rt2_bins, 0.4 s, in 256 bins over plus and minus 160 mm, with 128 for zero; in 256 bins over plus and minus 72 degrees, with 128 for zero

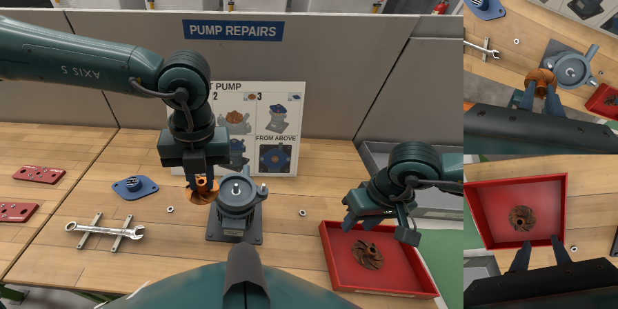R 341 -277 83, -1 -1 -100, -11 99 0, 40. L 353 76 210, -1 1 -100, 13 -99 -1, 22. Base. Head 3 45. Camera 110 4 531, 71 4 -70, 5 -100 0

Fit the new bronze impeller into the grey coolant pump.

0 174 188 118 128 129 155 168 154 79 125 128 128 113 255 128 128 128 128 128
